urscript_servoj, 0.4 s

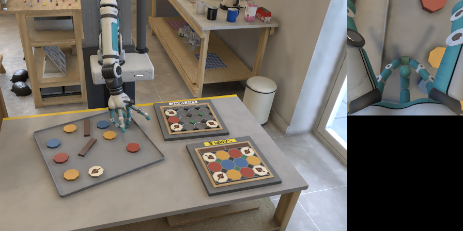R joints 6 10 135 33 21 80, 498 1 30, 30 16 -94, -39 -88 -27, 90, tips 0 -119 127, 111 -36 130, 12 16 146, 12 -17 93, -20 -6 147. Torso joints 511. Base. Camera 1738 -170 969, -78 25 -58, 27 96 6
servoj([0.1096, 0.1826, 2.3557, 0.5695, 0.3650, 1.3988])
rq_move(110)
set_thumb([0.000, -0.119, 0.127])
set_index([0.111, -0.036, 0.130])
set_middle([0.012, 0.016, 0.146])
set_ring([0.012, -0.017, 0.093])
set_little([-0.020, -0.006, 0.147])
set_torso([0.511])
set_base([0.000, 0.000, 0.0000])

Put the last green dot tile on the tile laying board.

servoj([0.1090, 0.1829, 2.3567, 0.5715, 0.3638, 1.3973])
rq_move(113)
set_thumb([0.000, -0.118, 0.127])
set_index([0.112, -0.036, 0.129])
set_middle([0.010, 0.013, 0.146])
set_little([-0.016, -0.005, 0.147])
set_base([0.000, 0.000, -0.0001])
